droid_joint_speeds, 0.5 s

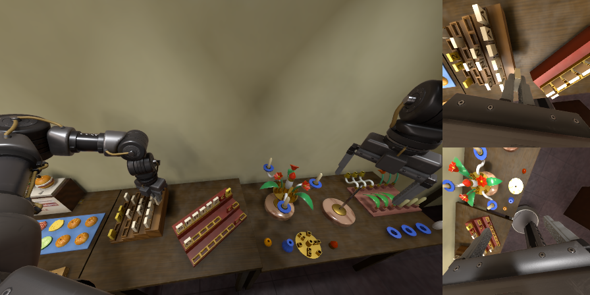R joints 142 37 -128 118 -69 34 -159, 450 -290 467, 0 0 -100, -59 -80 0, 110. L joints 97 55 -116 118 -71 -6 148, 430 374 199, 0 1 -100, -5 -100 -1, 10. Torso joints 916. Camera 134 19 773, 76 17 -62, 22 -97 0

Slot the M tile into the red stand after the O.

[0.00, 0.00, 0.00, 0.00, 0.00, -0.01, 0.00, 0.00, -0.09, -0.49, 0.04, 0.35, 0.00, -0.18, 0.10, 1.00, 0.002]
